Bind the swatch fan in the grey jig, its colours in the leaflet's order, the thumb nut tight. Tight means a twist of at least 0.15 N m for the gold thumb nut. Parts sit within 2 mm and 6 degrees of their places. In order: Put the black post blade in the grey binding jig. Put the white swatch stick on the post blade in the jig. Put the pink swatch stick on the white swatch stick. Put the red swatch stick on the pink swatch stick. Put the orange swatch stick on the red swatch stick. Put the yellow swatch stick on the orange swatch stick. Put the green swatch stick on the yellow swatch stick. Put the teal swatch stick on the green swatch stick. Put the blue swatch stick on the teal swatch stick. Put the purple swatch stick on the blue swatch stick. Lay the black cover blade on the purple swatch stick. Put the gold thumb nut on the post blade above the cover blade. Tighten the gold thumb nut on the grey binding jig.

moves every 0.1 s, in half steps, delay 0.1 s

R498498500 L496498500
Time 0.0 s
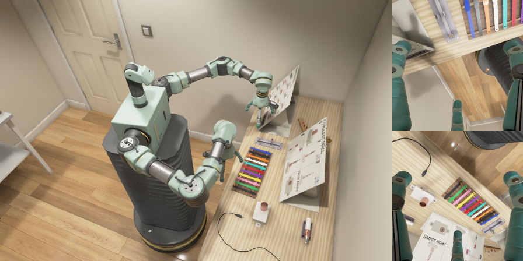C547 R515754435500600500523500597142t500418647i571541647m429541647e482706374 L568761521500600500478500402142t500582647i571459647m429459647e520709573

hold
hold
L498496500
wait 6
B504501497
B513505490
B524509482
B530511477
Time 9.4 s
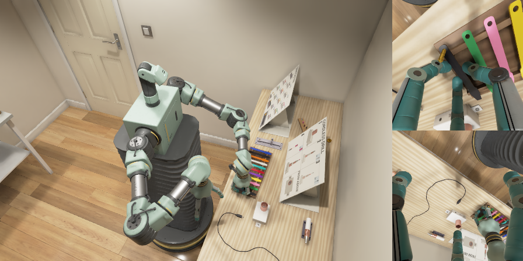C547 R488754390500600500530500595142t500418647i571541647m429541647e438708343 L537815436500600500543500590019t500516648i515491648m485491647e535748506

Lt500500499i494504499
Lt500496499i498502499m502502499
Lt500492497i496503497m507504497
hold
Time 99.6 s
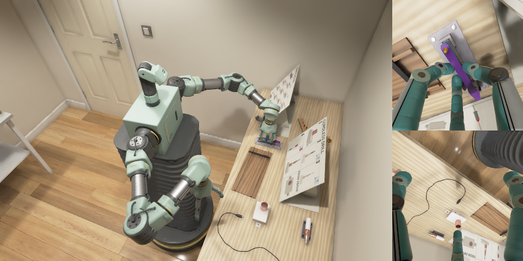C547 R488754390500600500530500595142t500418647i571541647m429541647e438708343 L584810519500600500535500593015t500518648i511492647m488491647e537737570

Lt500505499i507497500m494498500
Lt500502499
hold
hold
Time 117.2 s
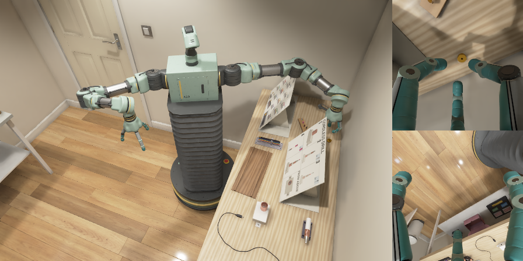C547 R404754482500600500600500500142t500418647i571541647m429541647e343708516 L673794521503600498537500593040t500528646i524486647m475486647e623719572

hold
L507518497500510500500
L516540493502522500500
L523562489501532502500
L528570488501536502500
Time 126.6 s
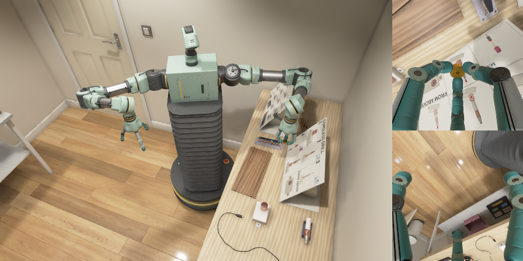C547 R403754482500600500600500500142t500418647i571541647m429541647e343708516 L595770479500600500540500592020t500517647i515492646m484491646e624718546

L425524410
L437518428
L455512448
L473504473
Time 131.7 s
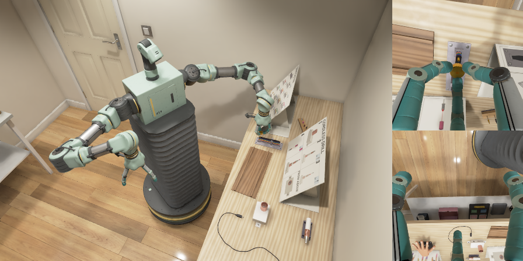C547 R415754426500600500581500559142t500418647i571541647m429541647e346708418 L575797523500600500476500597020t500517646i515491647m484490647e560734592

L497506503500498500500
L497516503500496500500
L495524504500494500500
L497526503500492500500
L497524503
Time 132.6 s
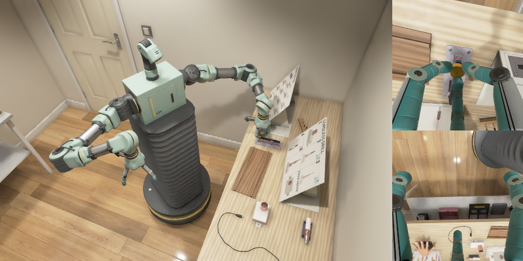C547 R415754426500600500581500559142t500418647i571541647m429541647e346708418 L574804524500600500471500596020t500517646i515491647m484490647e559737592

hold
L498500501
L500504503
L500506503
L498508501i492504496m507505496
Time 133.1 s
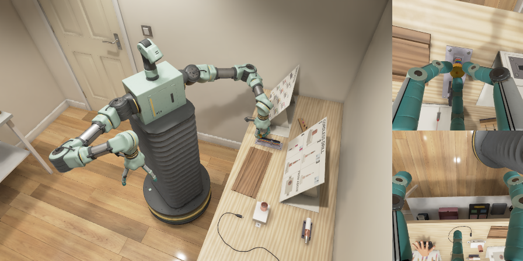C547 R415754426500600500581500559142t500418647i571541647m429541647e346708418 L574805524500600500471500596020t500517646i515491647m484490647e559738592

L498508501
L498508501
L497506503
hold
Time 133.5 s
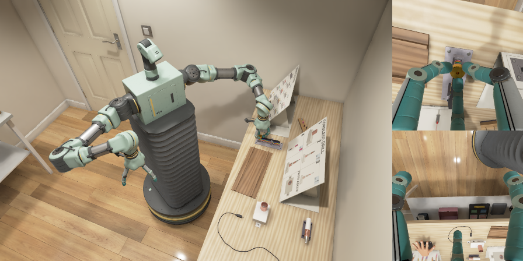C547 R415754426500600500581500559142t500418647i571541647m429541647e346708418 L574806524500600500471500596020t500517646i515491646m483491646e559738592

L498496501
L498496501
hold
hold
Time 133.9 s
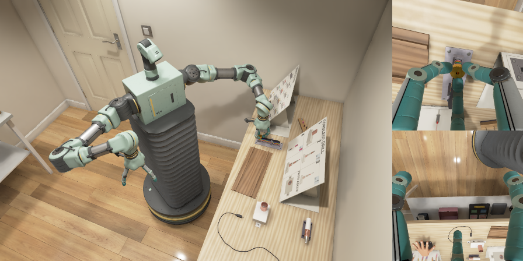C547 R415754426500600500581500559142t500418647i571541647m429541647e346708418 L574806524500600500471500596020t500517646i515491646m483491646e559738592

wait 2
L498498501499522498500
L498498501500548500500
L498498501500586500500i493506496m508503497
L498498501500616500500
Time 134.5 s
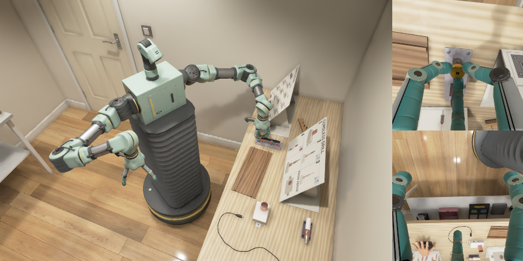C547 R415754426500600500581500559142t500418647i571541647m429541647e346708418 L574806524500600500483500599020t500517646i514490646m483491646e559738592

L498498501500634500500
L498498501500640500500
L497498500500642500500
L497498500500644500500
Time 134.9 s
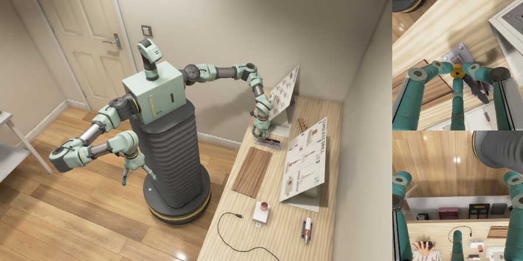C547 R415754426500600500581500559142t500418647i571541647m429541647e346708418 L575806524500600500556500583020t500517646i515491646m483491646e559735592

L497498500500644500500
L498498501500642500500
L498498501500642500500
L498498501500642500500
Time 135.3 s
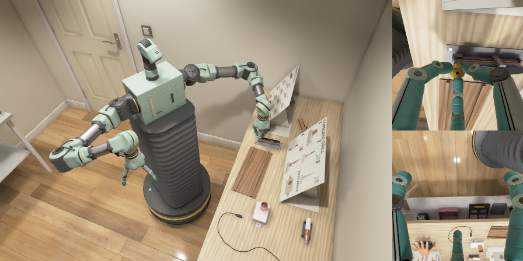C547 R415754426500600500581500559142t500418647i571541647m429541647e346708418 L574806524500600500600500510020t500517646i515491646m483491646e560733592

L498500501500644500500i494506496m509502496
L497498503500642500500
L497498503500642500500
L497498503500642500500
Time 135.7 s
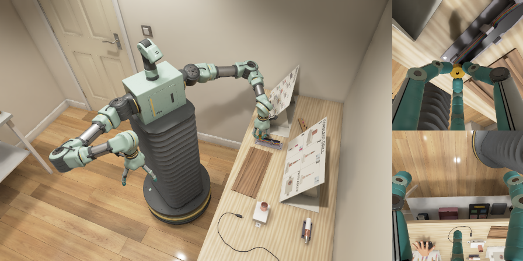C547 R415754426500600500581500559142t500418647i571541647m429541647e346708418 L575806524500600500571500429020t500517646i515491646m484491646e561731591

L498498501500644500500
L498498501500644500500
L498498501500642500500m507503497
L498498501500642500500
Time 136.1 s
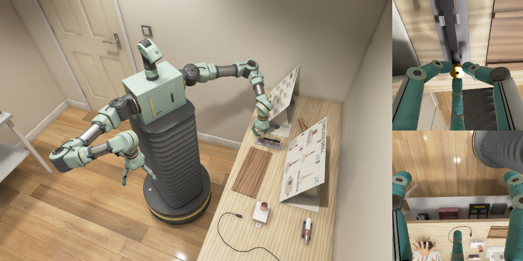C547 R415754426500600500581500559142t500418647i571541647m429541647e346708418 L575806524500600500490500400020t500517646i516491646m484490646e561730591

L498498501500642500500
L498498501500644500500e505486490
L498498501500644500500
L498498501500642500500
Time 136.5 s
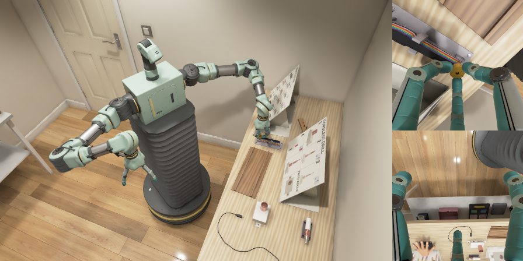C547 R415754426500600500581500559142t500418647i571541647m429541647e346708418 L574806524500600500417500444020t500517646i516491646m484490646e561728591

L498498501500642500500
L498498501500642500500
L498498501500644500500
L500498500500636500500
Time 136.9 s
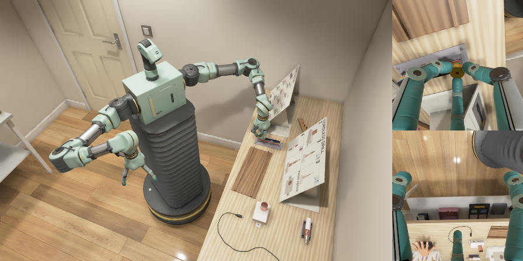C547 R415754426500600500581500559142t500418647i571541647m429541647e346708418 L574806524500600500404500528020t500517646i516491646m484490646e562726590

L500498500500594500500
L499498498500546500500
L497498500500514500500
Li492505497m506504498
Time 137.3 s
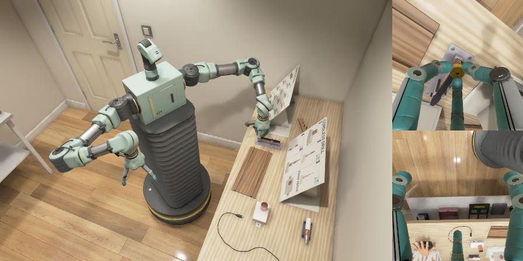C547 R415754426500600500581500559142t500418647i571541647m429541647e346708418 L575806524500600500440500580020t500517646i516491646m484490646e562725590

hold
Lt500495498i494504498m505503498
Lt500498499i498501499m502501499
Lt500501500i501500500m500499500
Lt500502500i502499500m499499500
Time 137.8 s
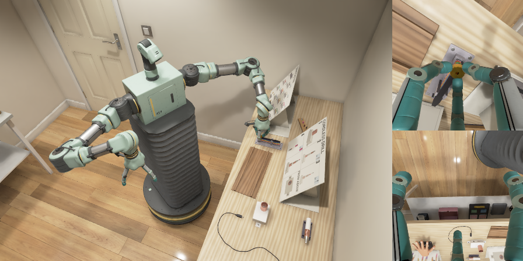C547 R415754426500600500581500559142t500418647i571541647m429541647e346708418 L574806524500600500440500580021t500518646i516490647m483490647e562725590

Lt500503500i503499500m498498500
Lt500504500i504498500m497498500
hold
L498498501t500504500
hold
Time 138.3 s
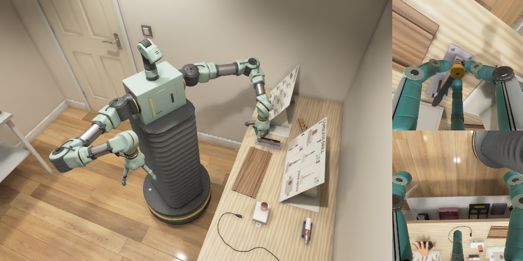C547 R415754426500600500581500559142t500418647i571541647m429541647e346708418 L575806524500600500440500580029t500522647i519489647m480488647e562725590

Li501499500m499500500
L498496501500498500500
L498494501500486500500
L498492501500468500500
L498494501500430500500
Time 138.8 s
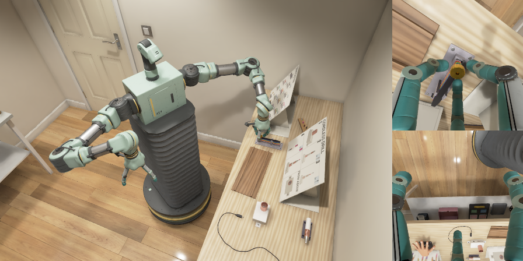C547 R415754426500600500581500559142t500418647i571541647m429541647e346708418 L575806524500600500438500579033t500524646i521488647m479488647e562725590

L498496501500396500500
L498496501500372500500
L498496501500364500500
L497496503500360500500
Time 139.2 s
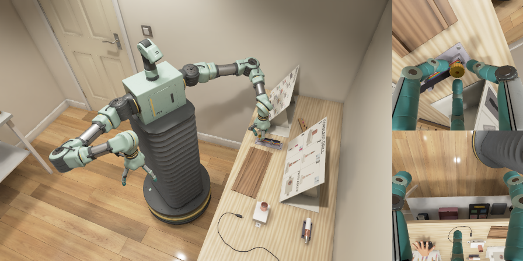C547 R415754426500600500581500559142t500418647i571541647m429541647e346708418 L575806524500600500406500535033t500524646i521488647m479488647e562726590

L498498501500360500500
L498498501500360500500
L498498501502360499500e500504497
L498498501502362499500
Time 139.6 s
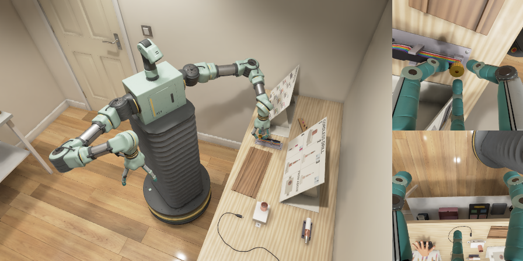C547 R415754426500600500581500559142t500418647i571541647m429541647e346708418 L575806524499600500413499451033t500524646i521488647m479488647e561728591

L497496500499362498500
L497498500499362498500
L497496503500360500500
L498498501500360500500
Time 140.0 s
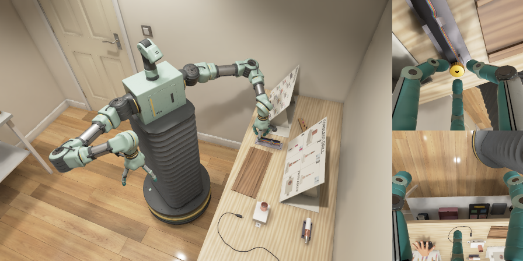C547 R415754426500600500581500559142t500418647i571541647m429541647e346708418 L575806524500600500480500402033t500524646i521488647m479488647e561729591

L498498501500360500500
L498498501500360500500
L498496501500360500500
L498496501500362500500
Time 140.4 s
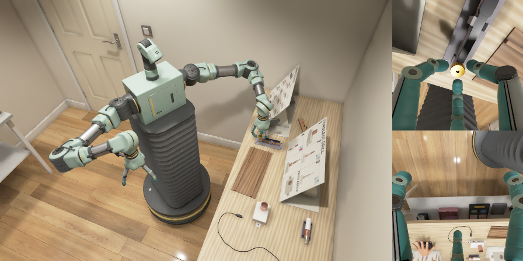C547 R415754426500600500581500559142t500418647i571541647m429541647e346708418 L574806524500600500570500428033t500524646i521488647m479488647e560731592

L498498501500362500500
L498498501500362500500
L498498501500360500500
L498498501500360500500e500506494
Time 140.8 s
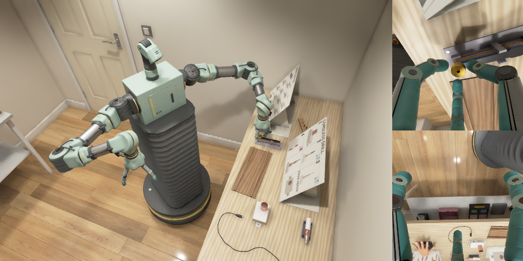C547 R415754426500600500581500559142t500418647i571541647m429541647e346708418 L575806524500600500600500495033t500524646i521488647m479488647e560733592

L497498500500360500500
L497496500500360500500
L498496501500362500500
L497498503500362500500
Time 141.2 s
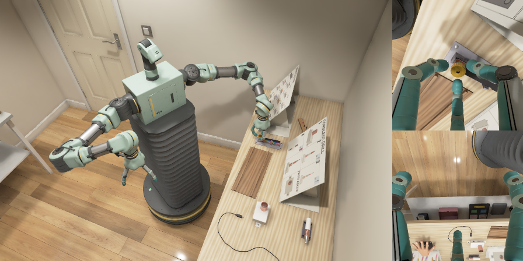C547 R415754426500600500581500559142t500418647i571541647m429541647e346708418 L575806524500600500568500573033t500524646i521488647m479488647e560734592

L498498501500362500500
L497498503500360500500
L498498501500368500500
L498498501500408500500
